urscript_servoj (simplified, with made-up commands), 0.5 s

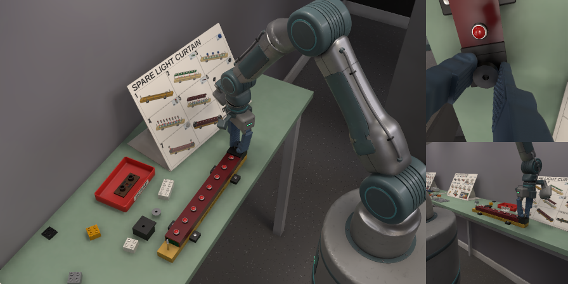R joints 23 38 109 0 33 97, 511 -207 66, 0 0 -100, 86 -51 0, 24. Torso joints 245. Base. Camera 75 899 1276, 30 -64 -71, -91 -42 0
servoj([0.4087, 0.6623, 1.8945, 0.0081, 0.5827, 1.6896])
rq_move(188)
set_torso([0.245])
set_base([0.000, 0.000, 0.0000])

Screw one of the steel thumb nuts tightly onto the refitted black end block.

servoj([0.4201, 0.6539, 1.9152, -0.0148, 0.5736, 2.7193])
rq_move(255)
set_base([0.000, 0.000, -0.0002])
